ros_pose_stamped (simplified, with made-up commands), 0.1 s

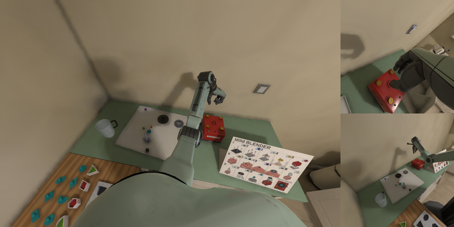R 484 -608 311, 0 0 -100, -27 -96 0, 31, tips 20 31 148, 31 81 149, 8 81 150, -14 48 79. Base. Head -29 49. Camera 98 -37 893, 57 -31 -76, -48 -88 0
pose: {position: {x: 0.4837, y: -0.6079, z: 0.3109}, orientation: {x: 0.991, y: -0.136, z: -0.001, w: 0.002}}
gripper: {position: 0.0312}
thumb: {thumb_x: 0.0196, thumb_y: 0.0309, thumb_z: 0.1484}
index: {index_x: 0.0311, index_y: 0.0808, index_z: 0.1495}
middle: {middle_x: 0.0078, middle_y: 0.0815, middle_z: 0.1499}
ring: {ring_x: -0.0136, ring_y: 0.0482, ring_z: 0.0794}
base: {forward: 0.0000, left: 0.0000, turn_left: 0.000}
head: {pan: -0.499, tilt: 0.861}

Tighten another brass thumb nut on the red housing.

pose: {position: {x: 0.4773, y: -0.6031, z: 0.3016}, orientation: {x: 0.998, y: -0.056, z: -0.001, w: 0.002}}
gripper: {position: 0.0311}
thumb: {thumb_x: 0.0198, thumb_y: 0.0308, thumb_z: 0.1484}
middle: {middle_x: 0.0077, middle_y: 0.0816, middle_z: 0.1498}
ring: {ring_x: -0.0137, ring_y: 0.0490, ring_z: 0.0786}
